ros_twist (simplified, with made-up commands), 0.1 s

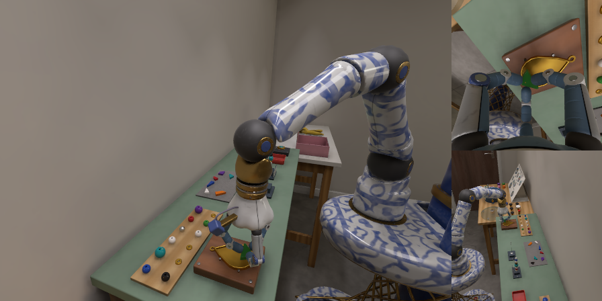R 439 352 51, 1 0 -100, 47 -88 0, 17, tips 0 -16 132, 14 8 132, -15 7 132. Base. Camera 397 710 405, 24 -92 -32, -97 -25 1

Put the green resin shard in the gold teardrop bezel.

twist: {linear: {x: 0.008, y: 0.007, z: -0.020}, angular: {x: 0.00, y: 0.00, z: 0.00}}
gripper: {position: 0.001}
thumb: {thumb_x: 0.000, thumb_y: 0.000, thumb_z: 0.000}
index: {index_x: 0.000, index_y: 0.000, index_z: 0.000}
middle: {middle_x: 0.000, middle_y: 0.000, middle_z: 0.000}
cmd_vel: {linear: {x: 0.000, y: 0.000}, angular: {z: 0.00}}
